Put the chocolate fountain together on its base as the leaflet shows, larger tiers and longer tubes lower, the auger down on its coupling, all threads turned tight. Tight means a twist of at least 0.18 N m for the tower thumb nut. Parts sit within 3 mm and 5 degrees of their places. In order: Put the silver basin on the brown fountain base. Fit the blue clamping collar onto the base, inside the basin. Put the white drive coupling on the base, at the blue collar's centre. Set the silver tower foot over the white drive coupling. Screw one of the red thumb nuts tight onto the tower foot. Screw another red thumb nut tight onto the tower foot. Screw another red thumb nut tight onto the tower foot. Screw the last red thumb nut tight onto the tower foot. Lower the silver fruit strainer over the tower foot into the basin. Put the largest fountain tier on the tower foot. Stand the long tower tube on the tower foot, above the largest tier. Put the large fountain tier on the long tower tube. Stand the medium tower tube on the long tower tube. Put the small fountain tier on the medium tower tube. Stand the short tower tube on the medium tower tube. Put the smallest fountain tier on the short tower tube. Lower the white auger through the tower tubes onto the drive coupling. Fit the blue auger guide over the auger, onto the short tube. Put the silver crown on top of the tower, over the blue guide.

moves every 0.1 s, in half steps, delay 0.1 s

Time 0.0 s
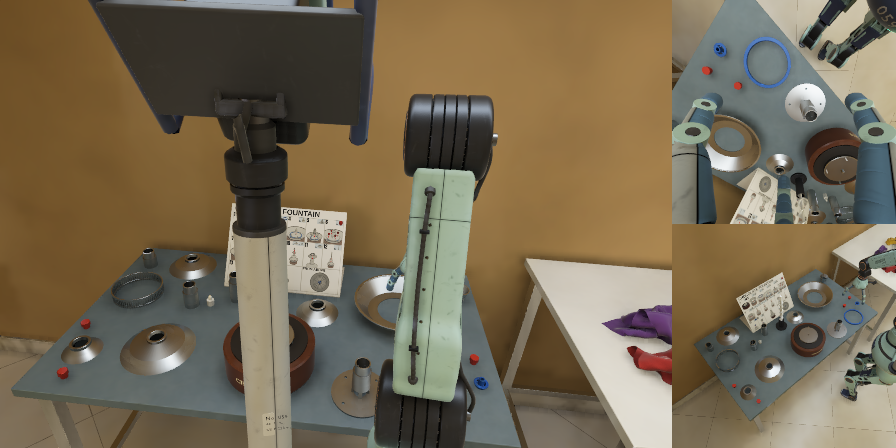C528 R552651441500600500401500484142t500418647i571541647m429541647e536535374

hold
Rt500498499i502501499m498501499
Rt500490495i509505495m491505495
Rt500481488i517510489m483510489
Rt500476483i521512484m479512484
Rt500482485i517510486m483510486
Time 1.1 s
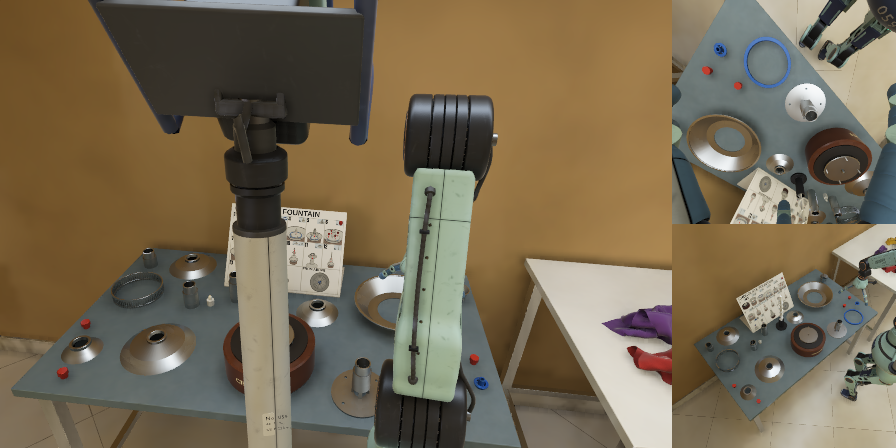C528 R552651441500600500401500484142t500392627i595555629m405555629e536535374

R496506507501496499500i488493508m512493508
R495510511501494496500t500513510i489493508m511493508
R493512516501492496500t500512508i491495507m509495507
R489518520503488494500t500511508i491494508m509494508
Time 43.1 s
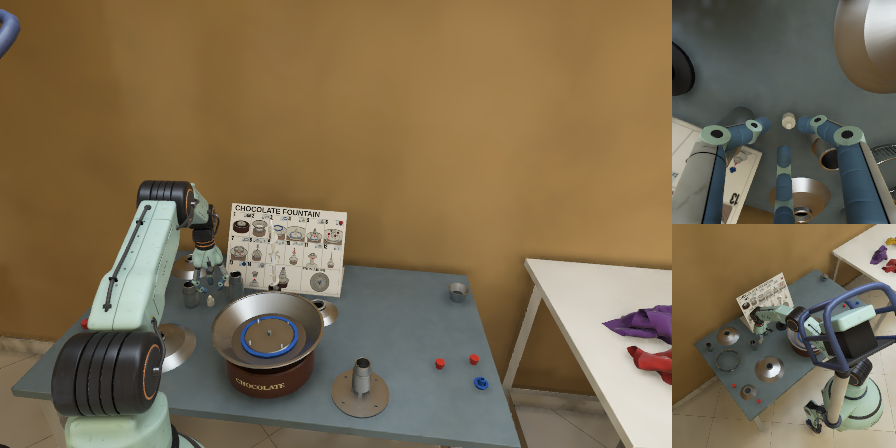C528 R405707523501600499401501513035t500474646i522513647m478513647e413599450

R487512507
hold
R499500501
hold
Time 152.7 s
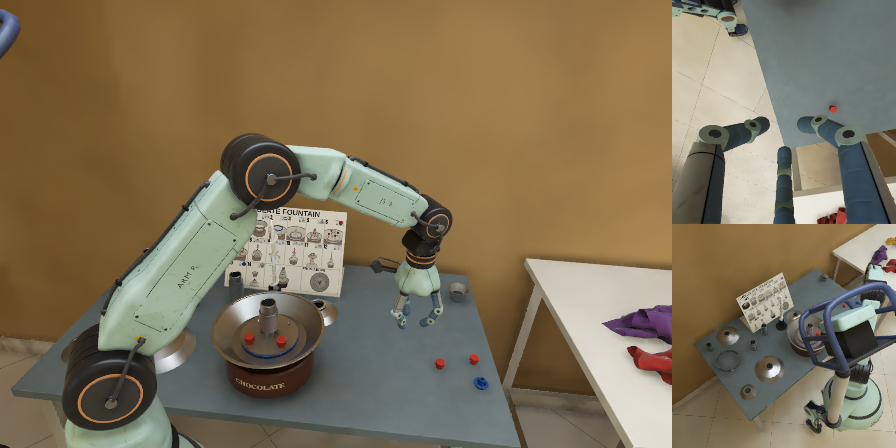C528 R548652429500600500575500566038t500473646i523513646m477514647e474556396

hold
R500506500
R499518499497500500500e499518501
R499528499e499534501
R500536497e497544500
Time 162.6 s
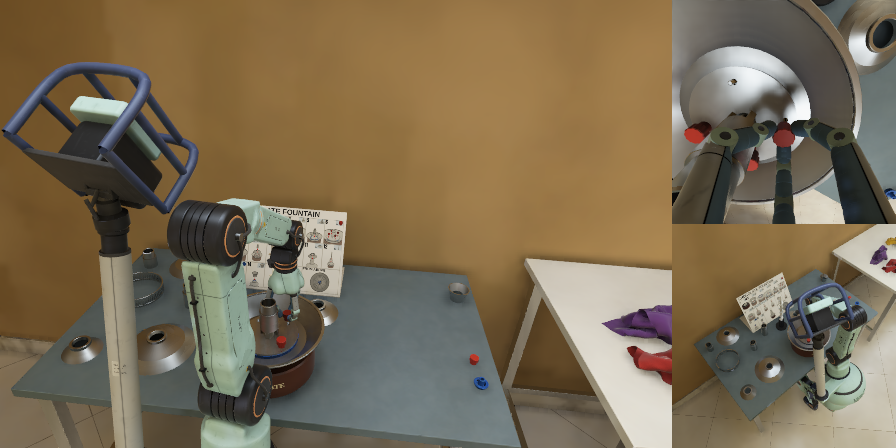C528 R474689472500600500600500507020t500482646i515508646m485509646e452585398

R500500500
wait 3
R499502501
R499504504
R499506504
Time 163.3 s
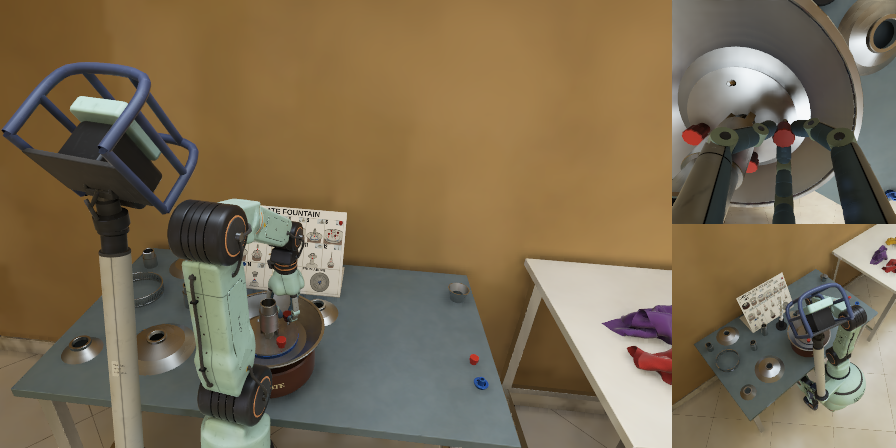C528 R474690473500600500600500507020t500482646i515508646m485509646e452585399

R499508501
R500508500
R500508500
R500510500
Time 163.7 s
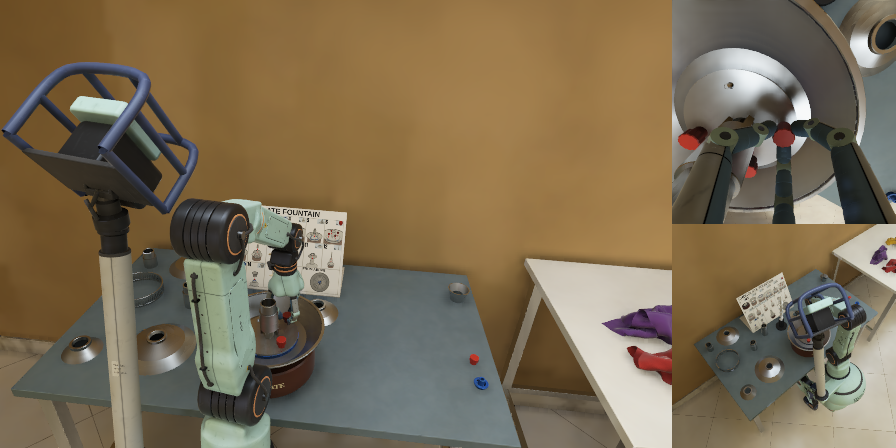C528 R474691473500600500600500507020t500482646i515508646m485509646e452585400

R500510500
R500500500
hold
hold
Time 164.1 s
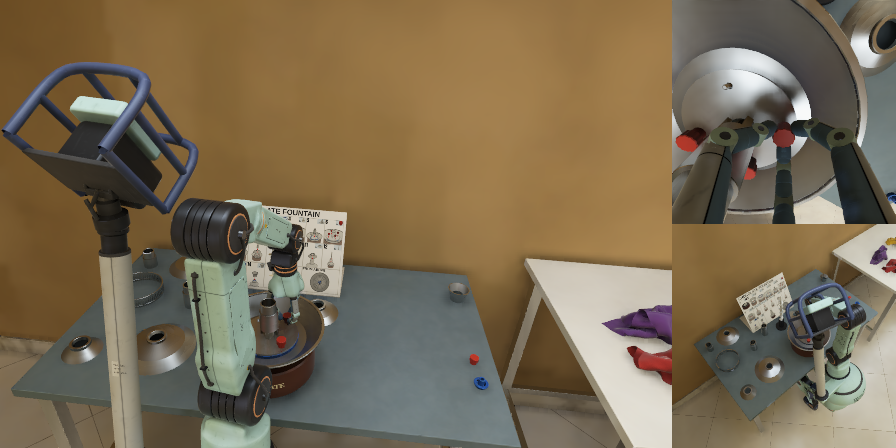C528 R474691473500600500600500507020t500482646i515508646m485508646e452585400

hold
hold
Rm516489491
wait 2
R499504501
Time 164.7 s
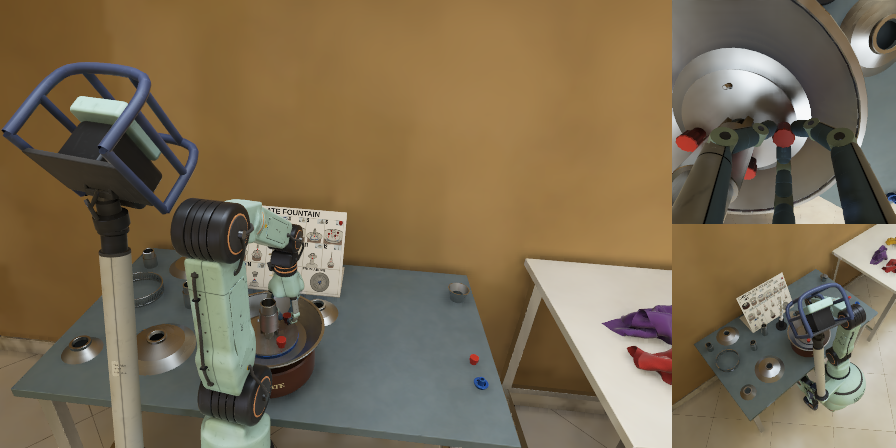C528 R474692473500600500600500507020t500482646i515508646m485509646e452585400

R499504501500496500500
R497504500500492500500
R496504499500492500500
R497504497
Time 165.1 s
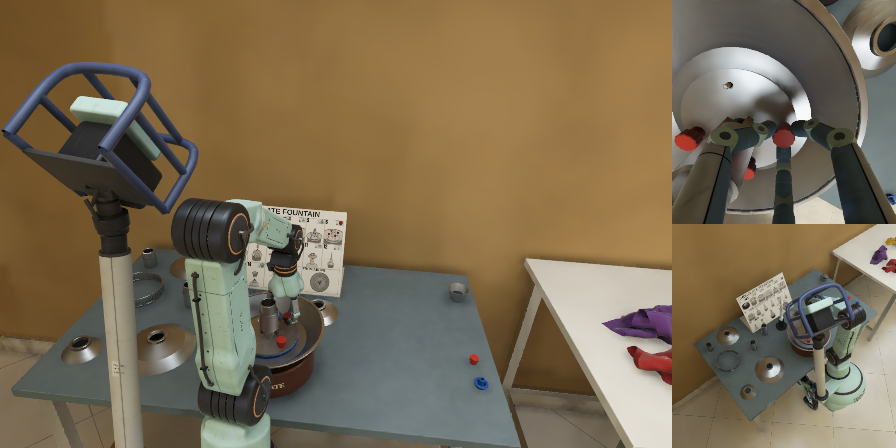C528 R473692473501600500599499510020t500482646i515509646m484509646e453585400

R500504497501504501500
R500504497501508501500
R501504499500510500500
R503504500499512501500
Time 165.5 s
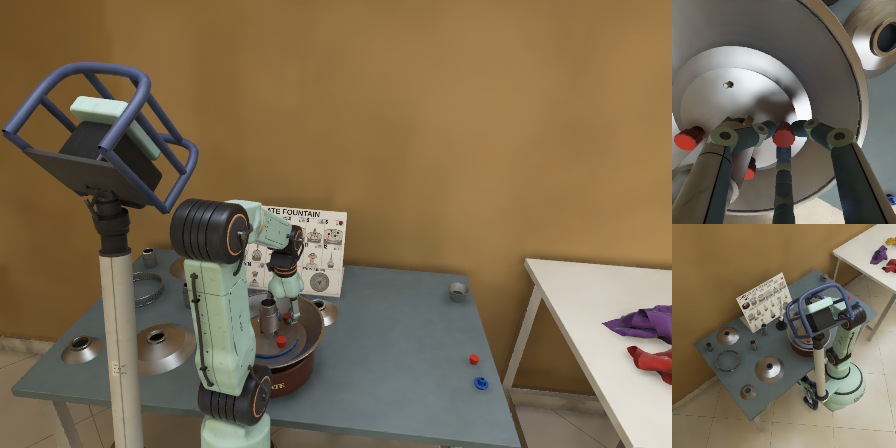C528 R473692473501600501600499508020t500482646i515509646m485509646e452585400

R501504501499510501500
R500502503500504500500
R497502503501496499500
R497504503500492500500
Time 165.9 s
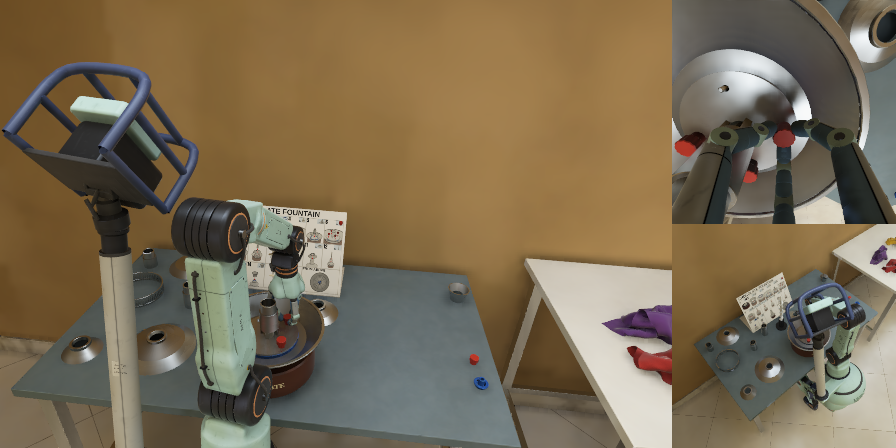C528 R474692473500600500600500502020t500482646i515509646m484509646e452585401

R496506501500492500500
R497506500
hold
Rt500513494i484488490m518488490
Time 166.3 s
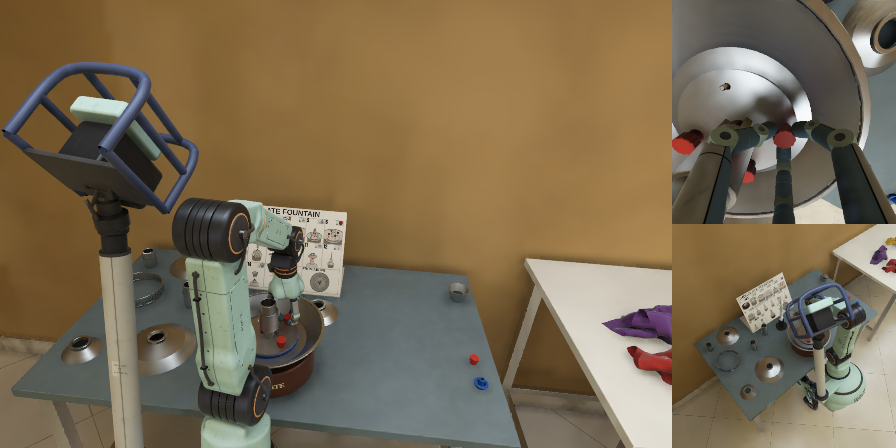C528 R474693473501600500600499507020t500483645i515510646m484509646e453585401

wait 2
R500504500i484487490m519488489
R500504500500510500500t500514494i483487489m520488489
R500506500500546500500
R500506500501584501500
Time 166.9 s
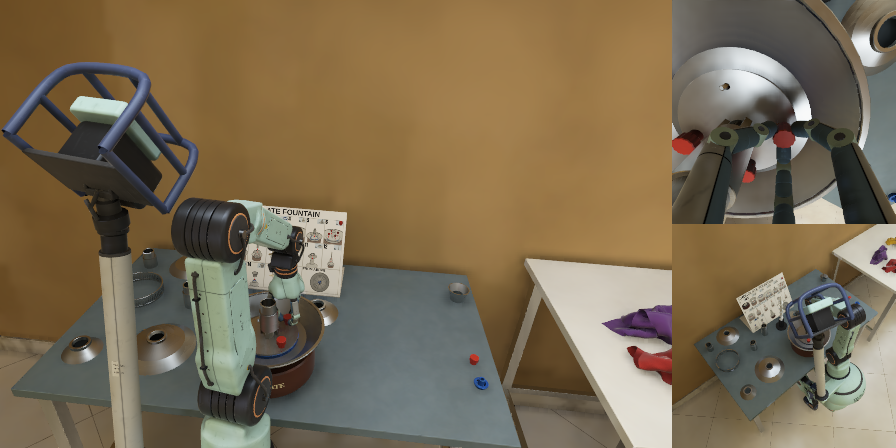C528 R474693473501600500600499504020t500483646i515509646m484509646e453585401

R500504500501602501500
R500506500500602500500t500511495i486491492m514490492
R500506500500564500500t500504498i495497498m505497498
R500504500500514500500t500499500i500501500m499500500
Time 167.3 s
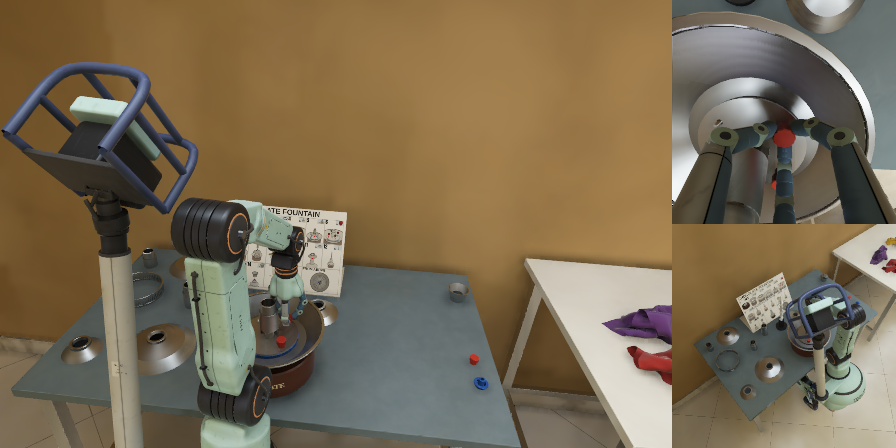C528 R474693473500600500580500440020t500482646i516508646m485509646e452585401

R500506500500460500500t500497500i502502500m497501500
R500506500500416500500m497501500
R500502500500396500500
R500500500499400499500t500504501i501501501m503498501
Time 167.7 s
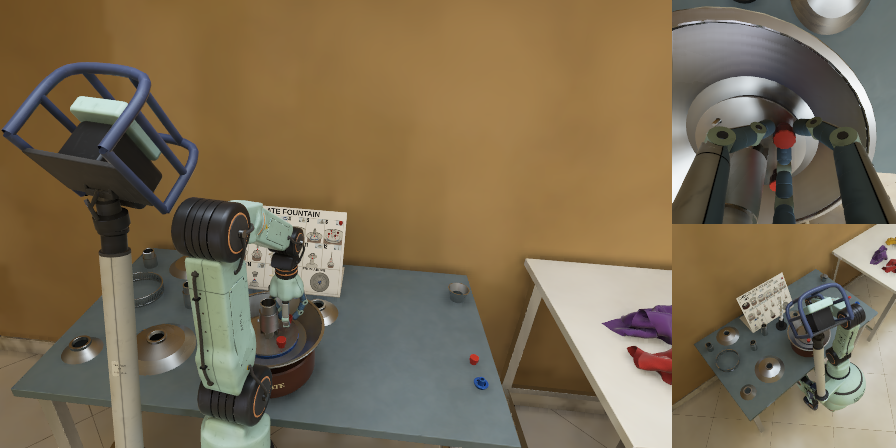C528 R474693473500600500591500459025t500479646i518510646m483510646e452585401

R500500500499440499500t500503501
R500500500500484500500t500504500m504497500
R500500500501542501500t500503498i495498498m505497497
R500500500501586501500t500509495i487493494m512493493
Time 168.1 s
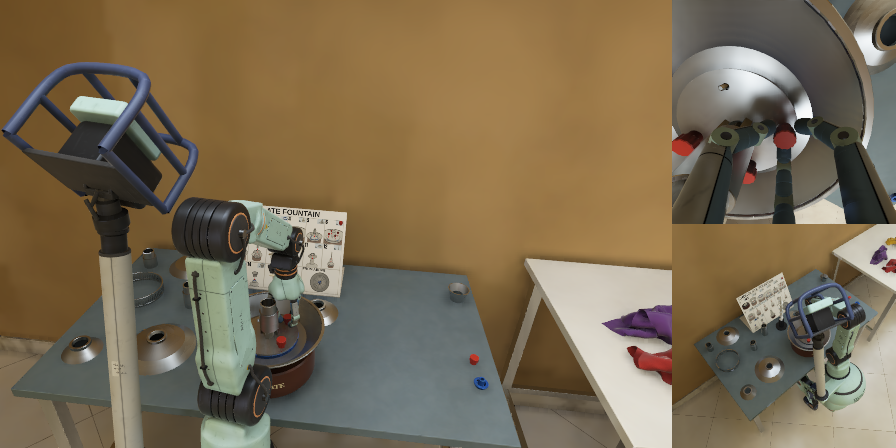C528 R474693472500600500600500504025t500481647i519511647m483510648e453585401

R501500501500604500500t500515492i481489489m518489488
R501498501500600500500t500516492i481489489m519488488
R500496500501562499500i482490490
R500494500501522499500
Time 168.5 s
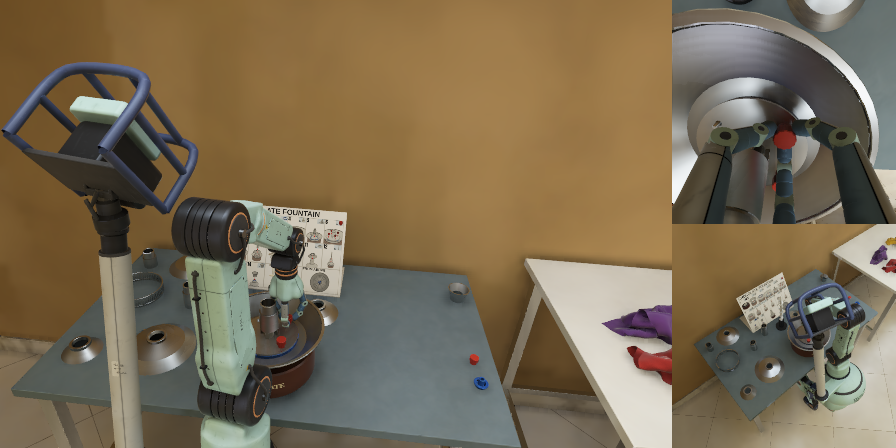C528 R474694472500600500580500440020t500482646i517509646m486509646e453585401

R501494501500504500500i482491490m517488489
R501494501
hold
hold
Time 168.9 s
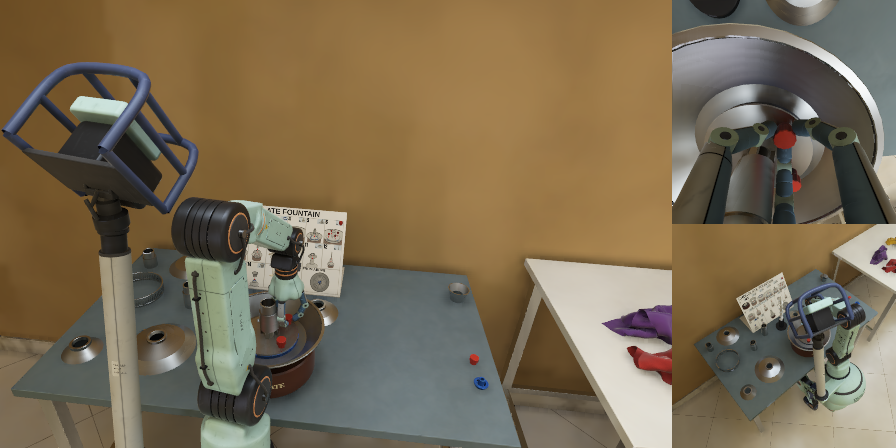C528 R474693472500600500573500432020t500482646i517509646m486509646e453585401

R501492499500498500500t500508497i491495496m509494495
R501492496500492500500t500501500i500499500m501500500
R501492496500460500500t500498500i502501500m498501500
R503494500500432500500t500497499i503502499m497503499
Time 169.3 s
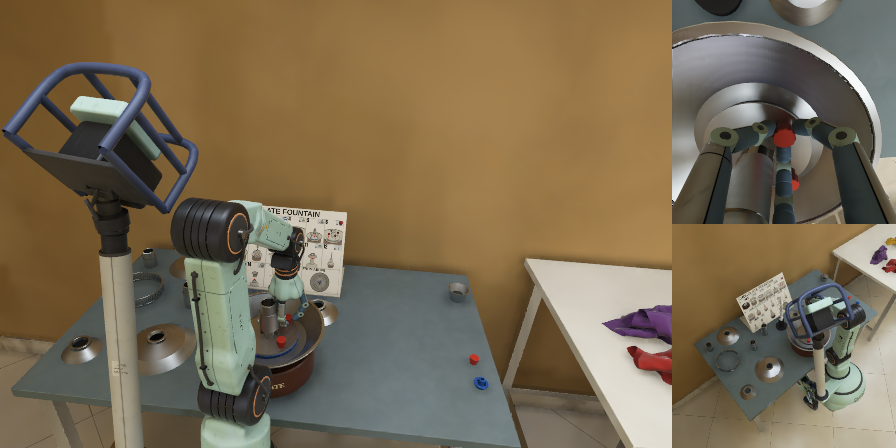C528 R474693472500600500577500436023t500480647i518509646m485509646e452585401

R516498510500448500500t500498499m497502500
R522500521i502501500
R493500518500498500500t500500499i500501500
R462500508t500501499
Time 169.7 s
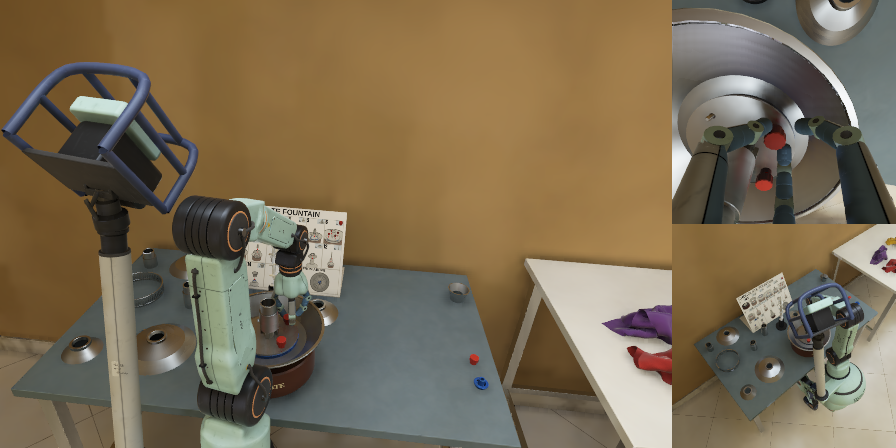C528 R476692475500600500592500462030t500476647i520511646m481512647e452585403

R462502479500500500500
R482502458i500499500m503493498
R518500462m502495498
R542502480m500499499
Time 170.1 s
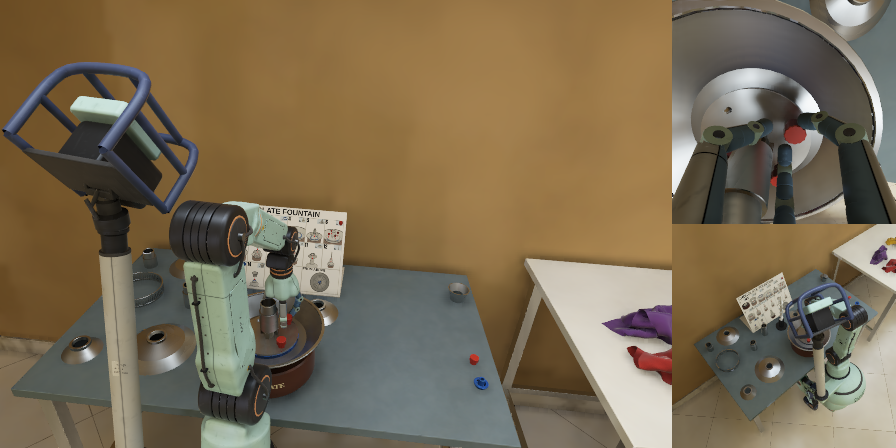C528 R471692470500600501593500462035t500477646i529510647m482512646e453585398

R536504515i490499498
R516502544t500501500i495500499m498501500
R486502543t500506499i499501500
R461502518t500507498
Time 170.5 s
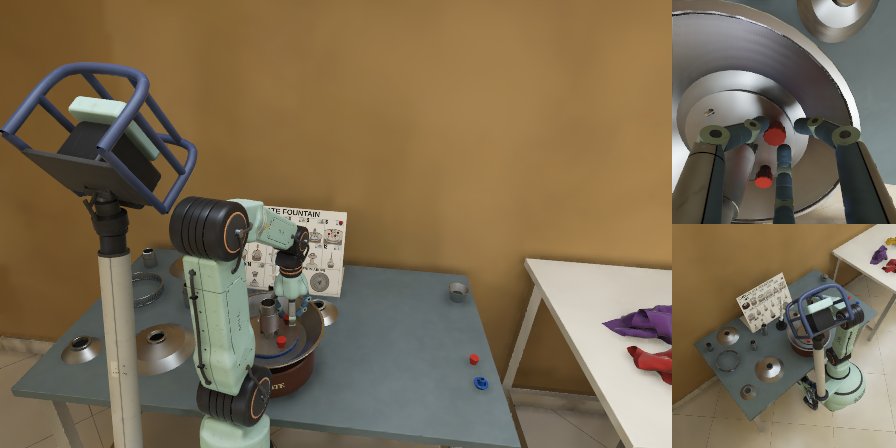C528 R476692474500600500593500462031t500474647i520510646m481511646e452585402

R462500479t500502499m500498500
R481502456m502494499
R518500462t500499501m501497500
R544502481t500499501i493500499
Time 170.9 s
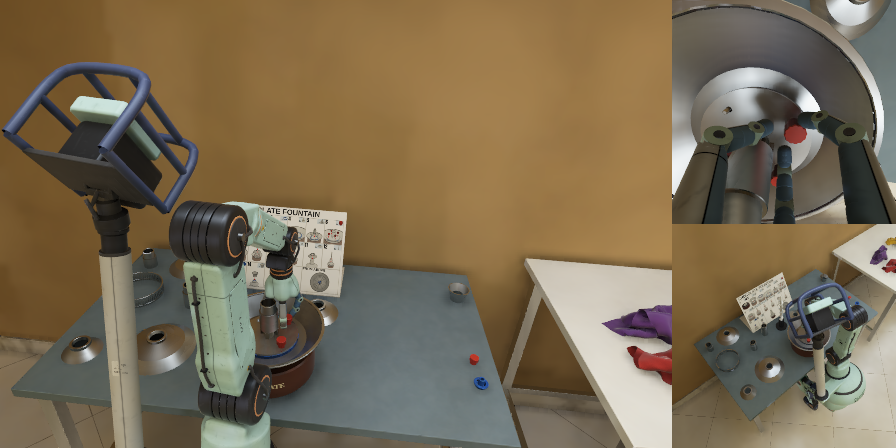C528 R471692470500600501593500462036t500478645i530510647m479513646e453585398

R537502516i490499498
R515500545i496500499
R486502543t500506498
R461502515t500506498i500501500
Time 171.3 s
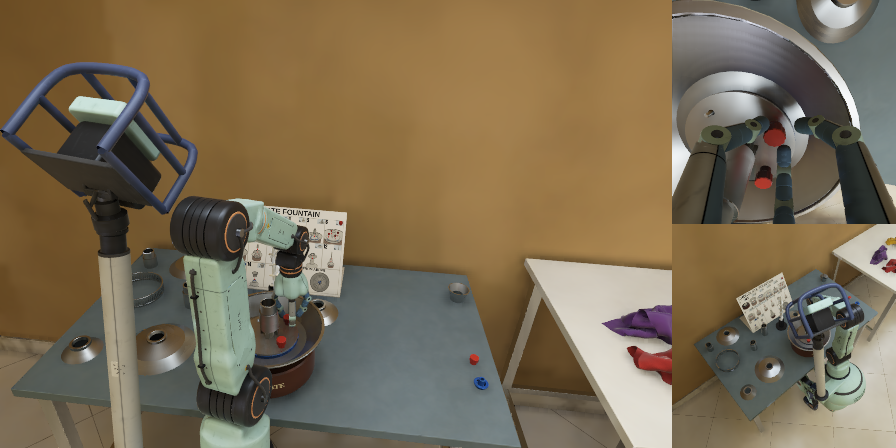C528 R476692474500600500593500462033t500474647i520511646m479512646e452585402

R462500479t500501500
R482502458
R518500462t500499500
R542502480t500499500i494501499
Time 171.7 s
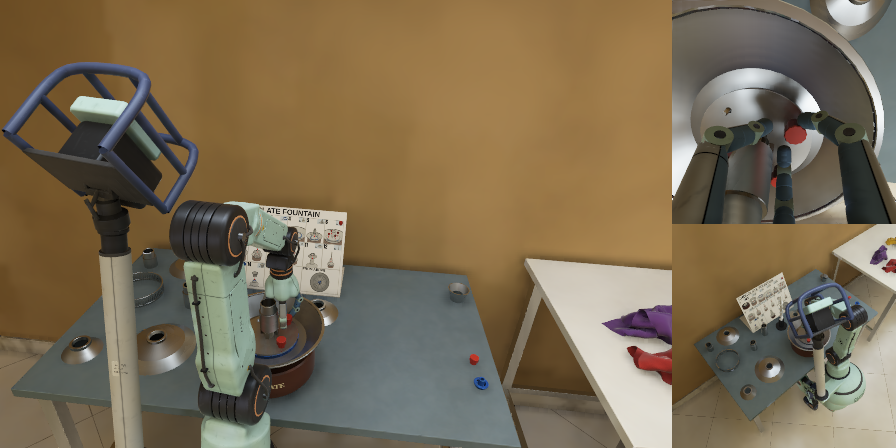C528 R471692470500600501593500462037t500477647i530510647m479512647e453585398

R536502515i491500499
R516500544i496500500
R486502543i499501500
R461502518t500506498
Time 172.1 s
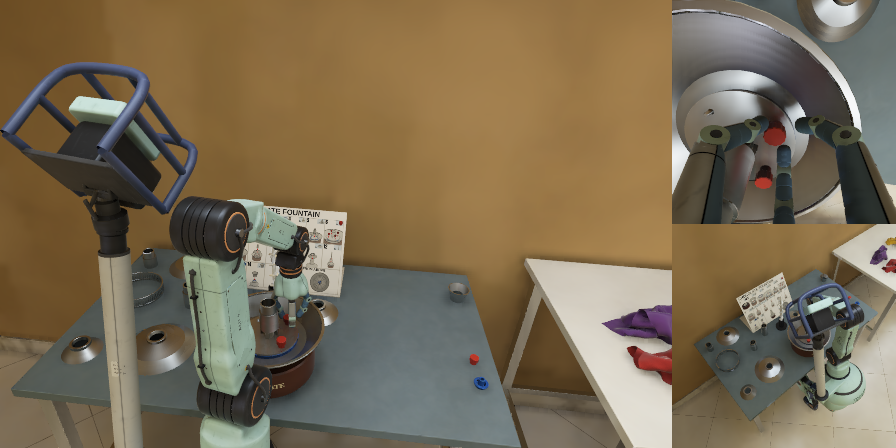C528 R476693474500600500593500462034t500473647i521511646m479512647e452585402

R463498481t500502500
R482500458
R519500463t500499500
R544502481t500499500i493500499
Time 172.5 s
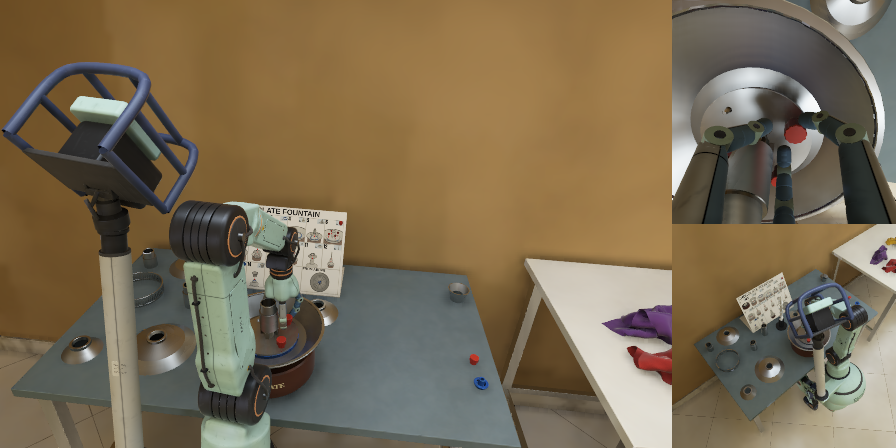C528 R471692470500600501593500462038t500476647i530511648m479512647e453585398

R537502516i490499498
R515500545i496500499
R486502543t500505499i499501500
R459502516t500506498
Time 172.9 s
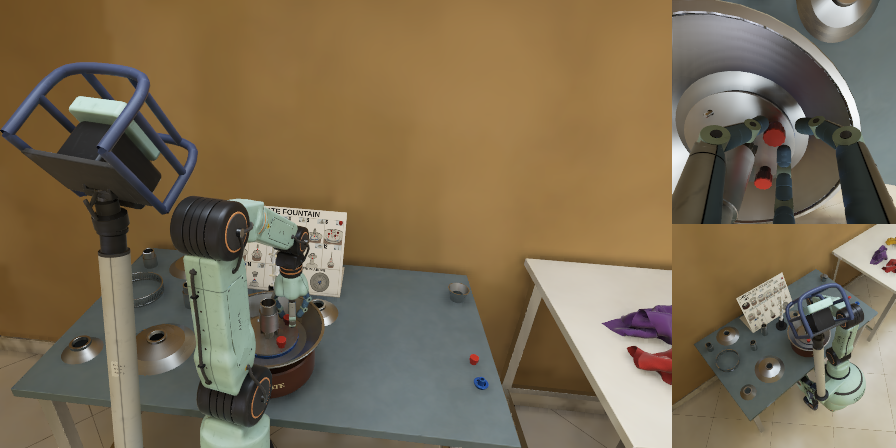C528 R477693474500600500592500462034t500473647i520512646m479512647e452585403

R460500481t500501500m500499500
R482500458i501500500
R518500462m501497499
R542502480m500499500
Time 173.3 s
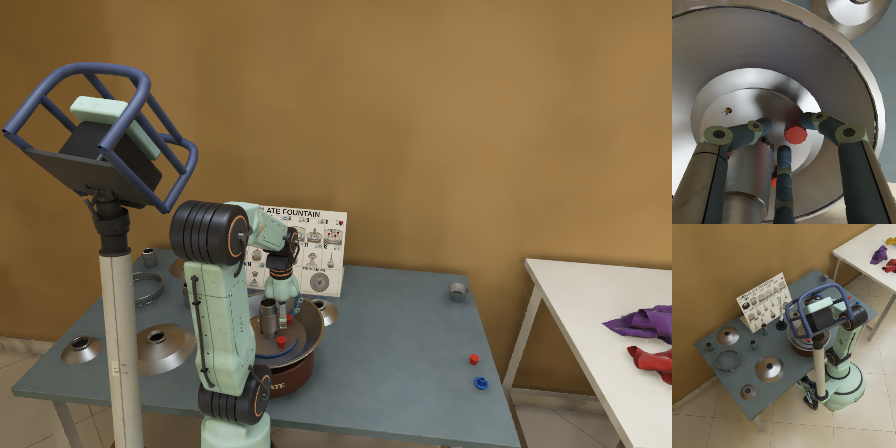C528 R471693470500600501593500462038t500476647i530511648m478513647e453585398

R537502516i490499498
R516500544i496500499
R486500543t500505498i499500500
R461500518t500506498
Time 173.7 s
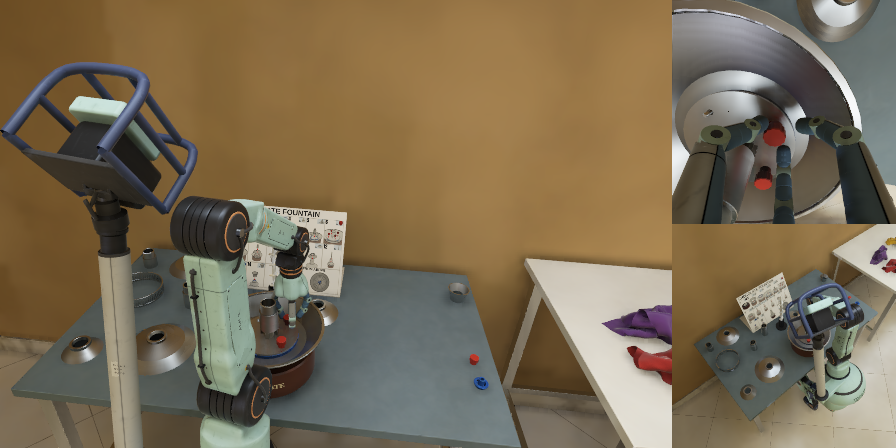C528 R476693474500600500592500462034t500473647i521512646m478512647e452585403

R463500481t500501499
R482500458
R518500462m502498499
R542502480
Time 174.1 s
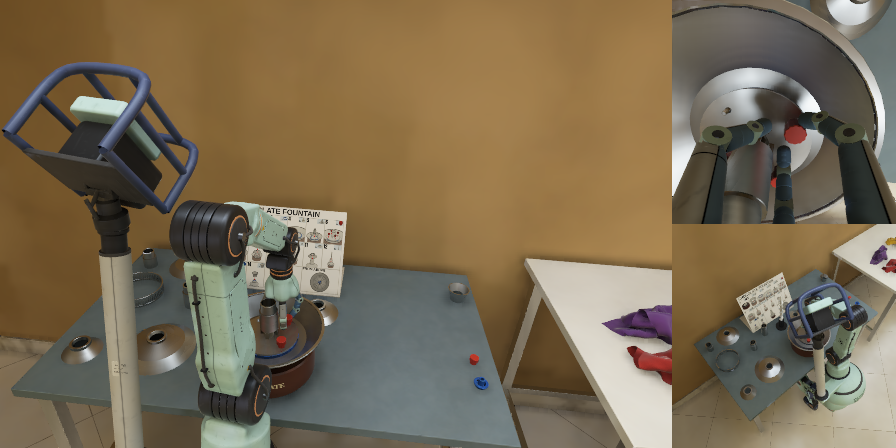C528 R471693470500600501593500462039t500476646i530511648m478512647e453585398

R537502516i491500498
R518500542i497500499
R498500528i499500500
R480502495t500506499
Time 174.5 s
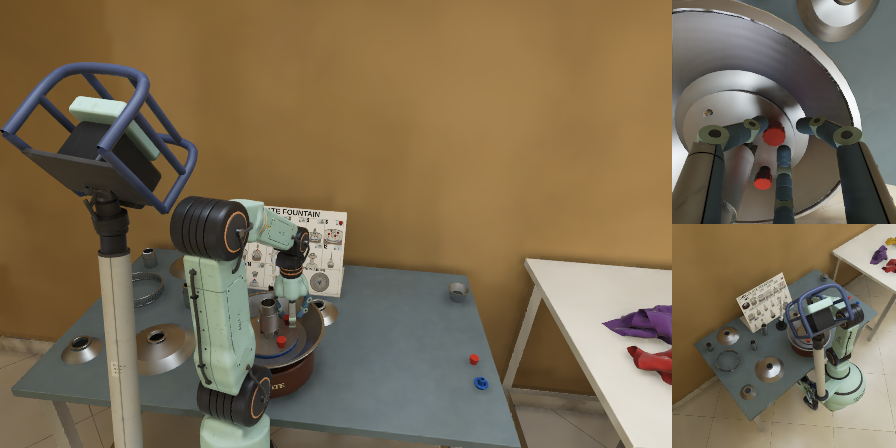C528 R477693474500600500593500462035t500473647i521512646m479512647e452585403

R480500486
Rt500501500
R500500500t500499500
hold
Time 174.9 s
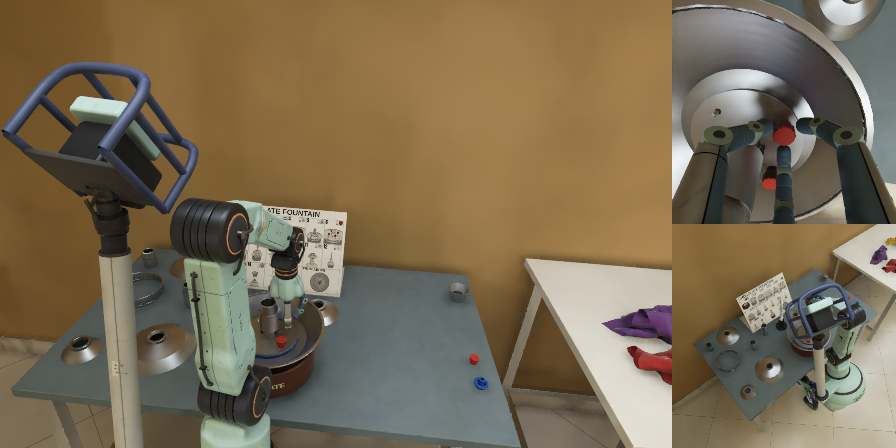C528 R474693472500600500592500462032t500476646i521512647m479512647e452585401

R501500501
R514500514500498500500
R522502527
R495502523
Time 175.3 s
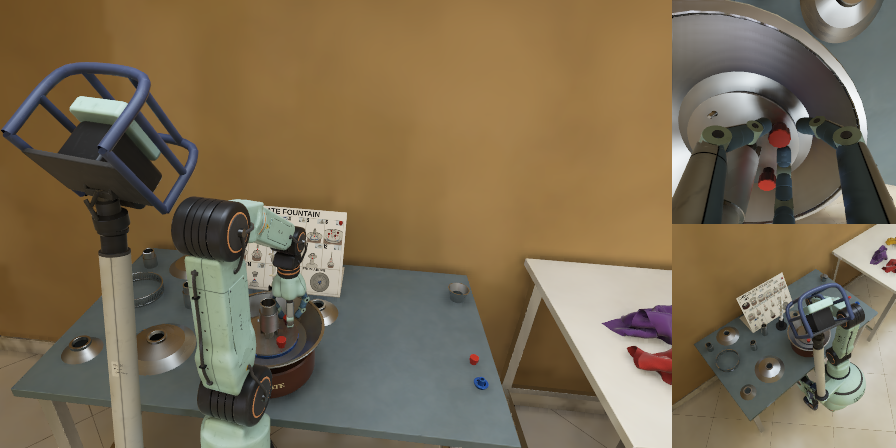C528 R476693474500600500593500463033t500475646i521512647m479512647e452585402

R462500508
R462498479m500497500
R481500459m503494499
R518502464m502495499
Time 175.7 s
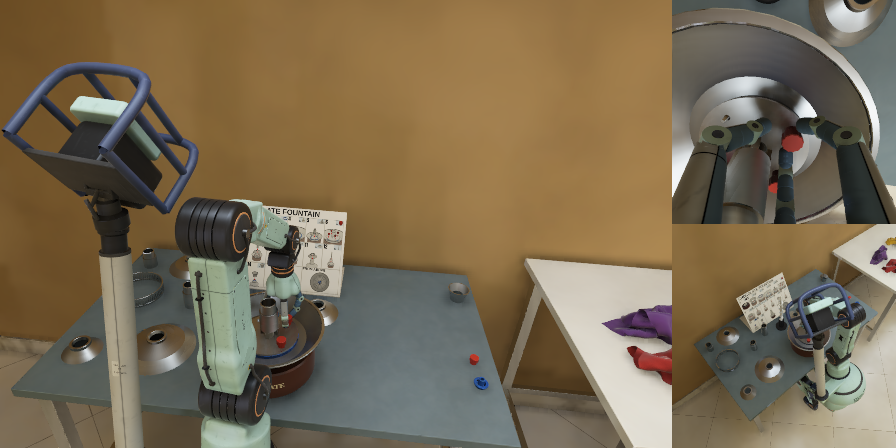C528 R471693473500600500593500463035t500475646i522512647m478514647e454585401

R544502481m501498499
R537502516
R513500544t500501500
R484502540t500506499
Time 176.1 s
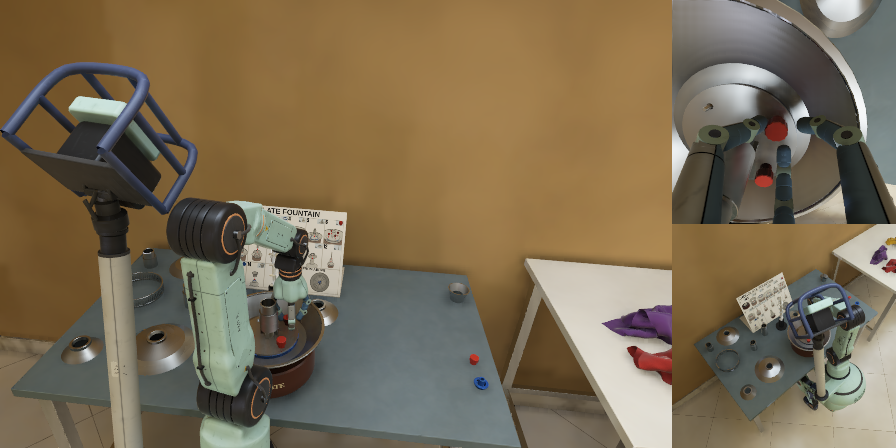C528 R477693472500600500593500463036t500471647i522513647m479512646e451585401

R458500515m499501500
R460498481t500501500
R482502458m503494499
R518502462m502495500
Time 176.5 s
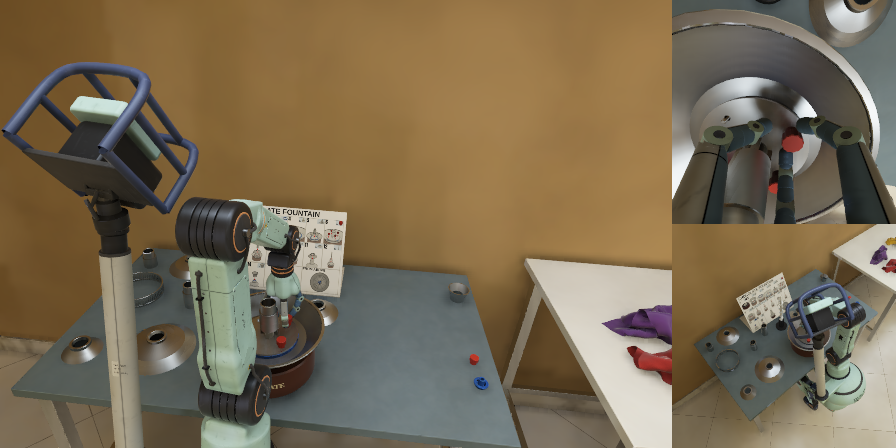C528 R471693473500600500593500463035t500476647i523512647m477515647e454585402

R542502482m501498500
R537502516i492501498
R516500544i497500499
R485502541i499500500
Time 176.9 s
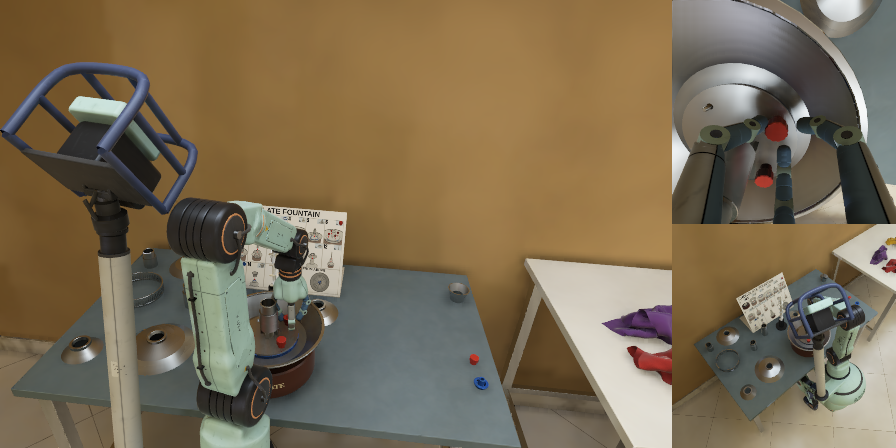C528 R477693472500600500593500463036t500471648i521512646m479512647e451585401

R459500516t500504498
R462498479t500501499
R481500456m503493499
R518500464t500499501m502496499
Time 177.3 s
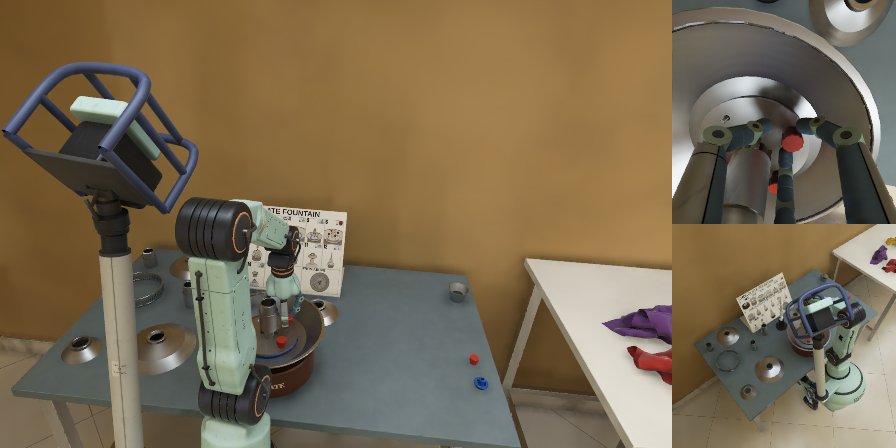C528 R471693473500600500593500463035t500476646i523512647m478514647e454585402

R542502482
R537502516i492500498m500499500
R516500544i497500499
R485502538t500505498i499500500
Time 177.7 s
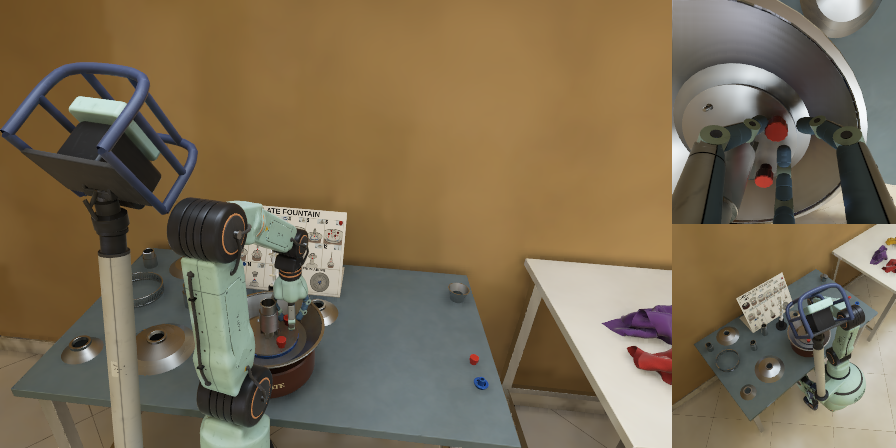C528 R477693472500600500593500463036t500471648i521512647m479512647e451585401

R459502516t500504498i501500500
R460500481t500501499i501500500
R481500459m503494498
R518500462m502495499
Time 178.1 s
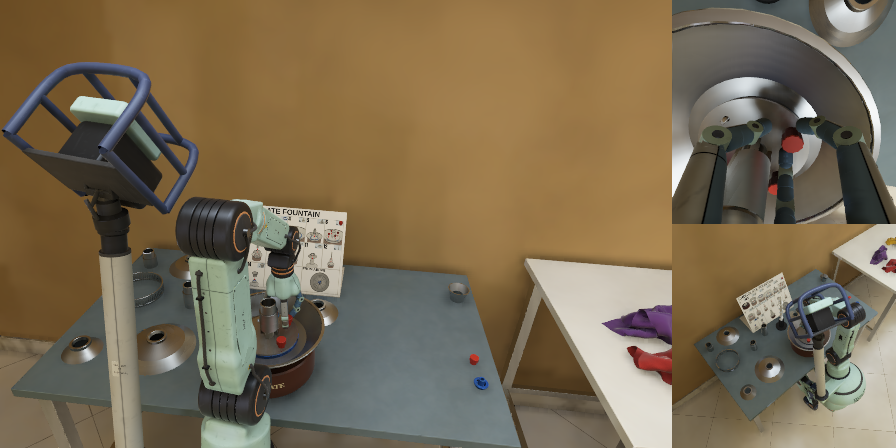C528 R471694473500600500593500463035t500476646i523512647m478514647e454585402

R544500481t500500501m500498500
R537500516i492500498m499499500
R515500545i497500499
R485502541t500505498i499500500
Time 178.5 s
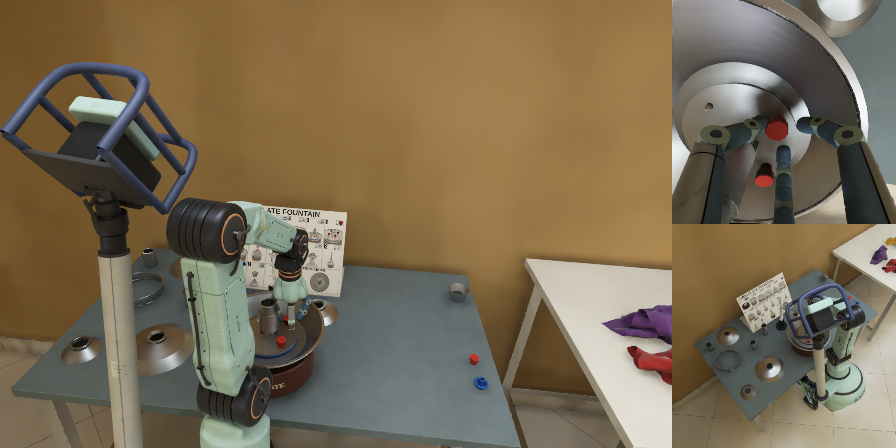C528 R476693472500600500593501463036t500471648i522512646m479512647e451585401

R459502516t500504498
R462500479m501498500
R481500459t500499500m503493499
R519500463m502496499
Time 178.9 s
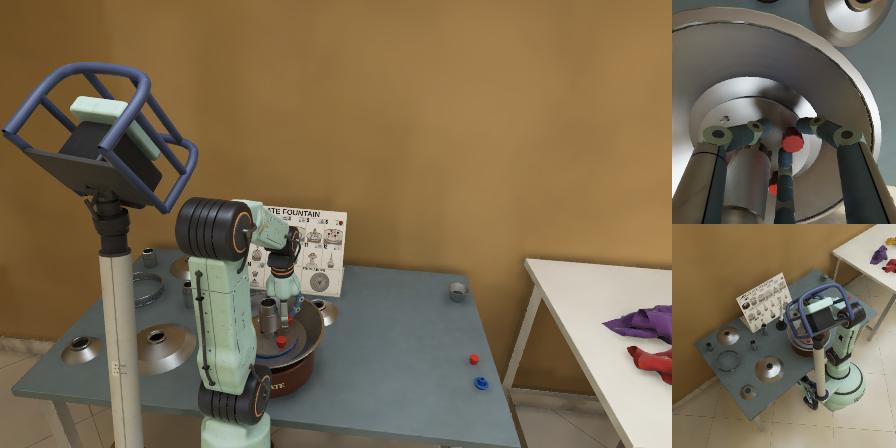C528 R471694473500600500593500463035t500476646i523512647m477514647e454585402

R544502481
R537502516i492500499m500499500
R515500545t500501500i497500499
R485502541i499500500m500501500
